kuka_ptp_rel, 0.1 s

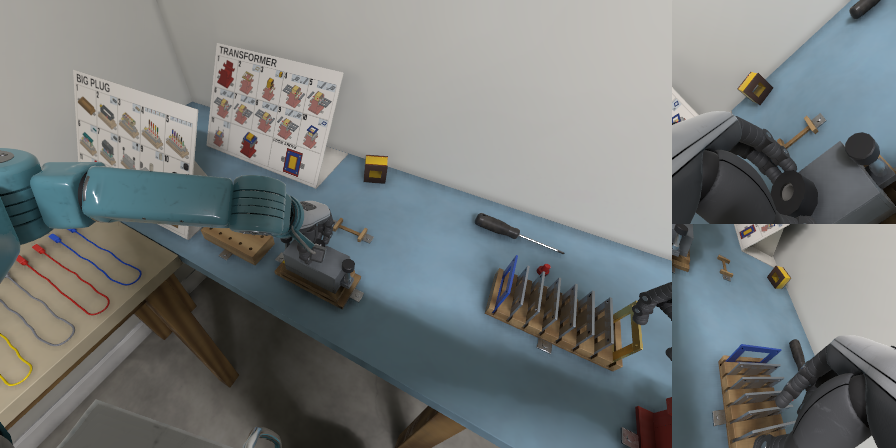R joints 79 94 -83 130 80 -46 9, 379 -337 192, 1 0 -100, 87 50 1, 18, tips 15 24 124, 15 70 125, 7 43 74. L joints 76 47 -93 119 36 -68 73, 461 154 105, -1 0 -100, -98 18 1, 40, tips 15 -19 124, 24 -74 125, 6 -75 125. Torso joints 382. Base. Head 15 48. Camera 120 21 576, 65 17 -74, 26 -97 0

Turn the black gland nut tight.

R: GRIP(18.3)
L: PTP_REL {A1 -1.37, A2 -3.38, A3 1.46, A4 -1.27, A5 -0.80, A6 -8.02, A7 8.12}
L: GRIP(40.5)
